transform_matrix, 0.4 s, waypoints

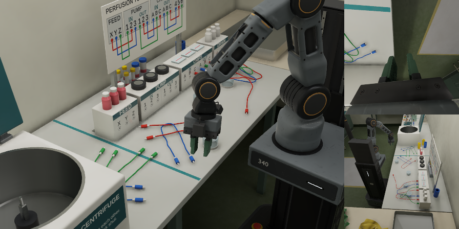R 365 -158 172, 19 7 -98, -35 94 0, 27. Base. Camera 1169 426 903, -65 -55 -53, -64 77 -2
matrix: -0.918 -0.350 0.188 0.365 -0.343 0.937 0.070 -0.158 -0.200 0.000 -0.980 0.172; gripper: 0.027
base: 0.000 0.000 0.000

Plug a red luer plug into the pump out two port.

matrix: -0.906 -0.383 0.179 0.234 -0.378 0.924 0.066 -0.197 -0.191 -0.008 -0.982 0.229
